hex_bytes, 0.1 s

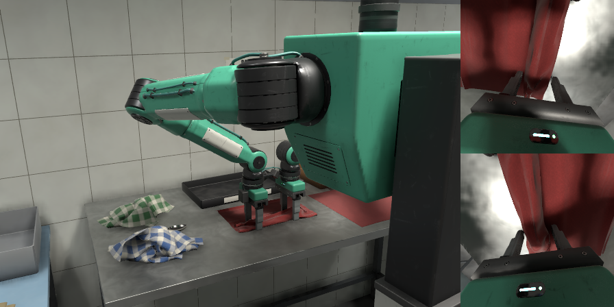R 186 548 1201, 1 100 -1, -41 1 91, 60. L 61 547 1139, 1 100 0, 41 0 -91, 63. Base. Camera 567, -1 27 96, 100 3 0

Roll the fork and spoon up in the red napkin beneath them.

8037F98088008008007508008018058008008006D0800800800
